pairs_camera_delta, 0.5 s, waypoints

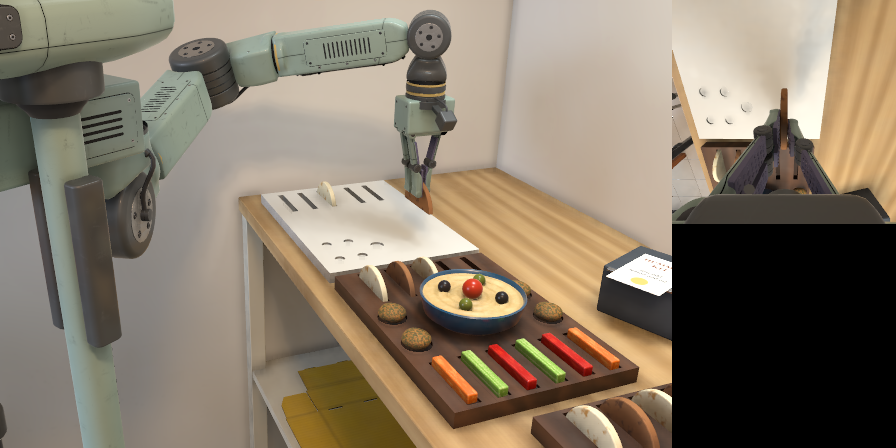R 140 -68 1225, -2 92 39, 93 -13 35, 8. Base. Camera 517, 2 -93 -38

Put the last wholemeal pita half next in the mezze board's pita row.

position x=+30 y=+61 z=-94 rotation rx=-0.4 ry=-0.3 rz=-0.3 grip=-1 | base forward=-1 left=+0 turn_left=+0.0
